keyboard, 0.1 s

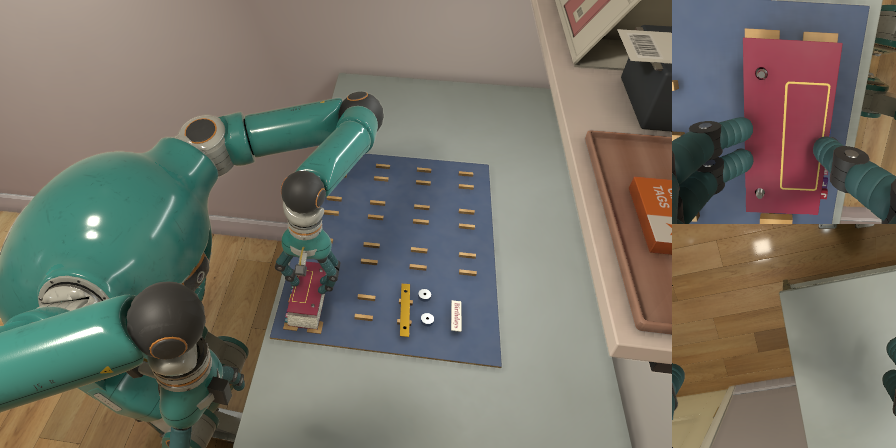R -163 681 321, 0 100 0, 27 0 96, 126, tips 0 -75 146, 12 74 147, -12 74 147. L -55 863 711, 0 100 0, -99 0 15, 39, tips 0 28 145, 12 -28 146, -12 -28 146. Base. Camera 1754, 0 70 71, 100 0 0

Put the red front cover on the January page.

L> f2 x15
